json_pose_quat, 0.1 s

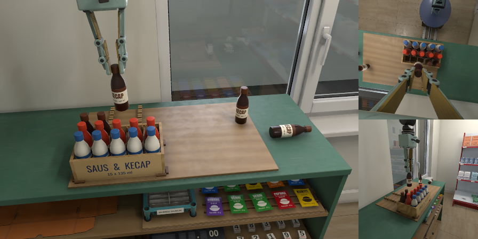R 736 -147 315, 3 -2 -100, 0 100 -2, 24. Base. Camera -77 -256 647, 83 -8 -55, -10 -99 -2
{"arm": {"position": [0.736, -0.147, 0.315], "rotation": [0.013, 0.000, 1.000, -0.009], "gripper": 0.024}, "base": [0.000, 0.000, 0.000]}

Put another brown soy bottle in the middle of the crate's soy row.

{"arm": {"position": [0.726, -0.135, 0.285], "rotation": [0.001, 0.000, 1.000, 0.000], "gripper": 0.001}}
